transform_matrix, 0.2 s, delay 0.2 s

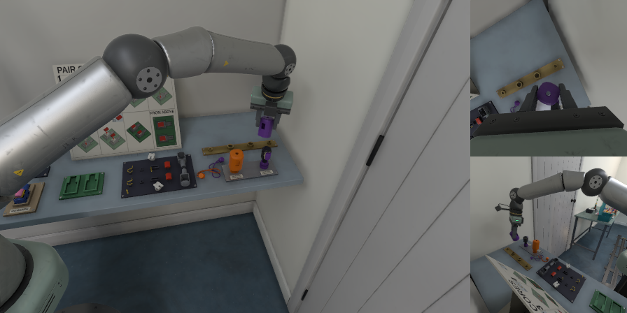R 581 -495 119, 23 3 -97, -4 -100 -4, 41. Base. Camera -150 -444 617, 75 4 -66, 10 -99 5
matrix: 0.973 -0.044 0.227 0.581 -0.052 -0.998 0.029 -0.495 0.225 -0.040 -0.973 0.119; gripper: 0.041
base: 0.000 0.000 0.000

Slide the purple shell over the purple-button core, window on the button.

matrix: 0.891 0.364 0.272 0.548 0.324 -0.928 0.184 -0.498 0.319 -0.075 -0.945 0.128; gripper: 0.031
